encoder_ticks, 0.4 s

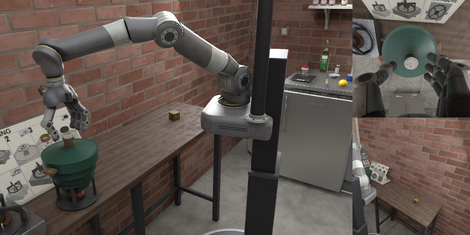R joints -54 50 -27 58 -10 94 108, 583 445 299, -2 -5 -100, -26 -97 5, 72, tips 0 -49 175, 30 47 178, 0 47 178, -30 47 178. Torso joints 905. Camera -157 1295 762, 32 -87 -37, -94 -34 -2
1433,2614,1745,2711,1939,3118,3276,72,0,-49,175,30,47,178,0,47,178,-30,47,178,905

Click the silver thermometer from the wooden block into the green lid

1431,2620,1748,2733,1957,3079,3289,73,0,-49,175,30,48,178,0,48,178,-30,48,178,905
